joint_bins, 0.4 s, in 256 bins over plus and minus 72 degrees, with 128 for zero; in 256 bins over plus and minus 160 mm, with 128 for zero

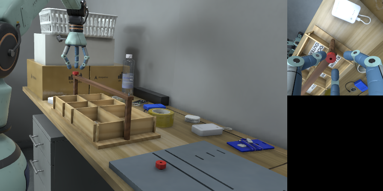R joints -56 43 58 -9 73 51, 347 523 195, 0 0 -100, 99 12 0, 42, tips 0 -29 147, 25 14 146, -25 15 146. Torso joints 199. Base. Camera -61 -661 325, 54 82 -20, 84 -54 6

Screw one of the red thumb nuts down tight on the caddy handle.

128 127 130 128 127 116 75 128 128 128 128 128 128 128 128 128 128 128 128 128
